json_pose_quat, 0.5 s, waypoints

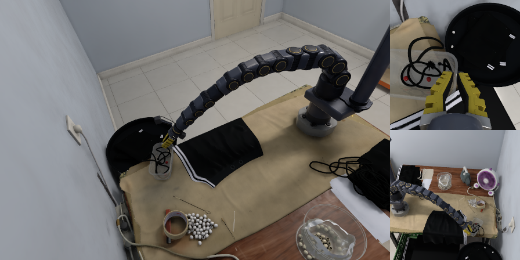R 660 -206 61, 62 -22 -75, -47 -88 -12, 2. Camera 740 438 802, -22 -64 -74, -89 43 -11
{"arm": {"position": [0.660, -0.206, 0.061], "rotation": [0.028, 0.903, -0.247, 0.349], "gripper": 0.002}}

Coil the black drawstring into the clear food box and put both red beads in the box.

{"arm": {"gripper": 0.027}}
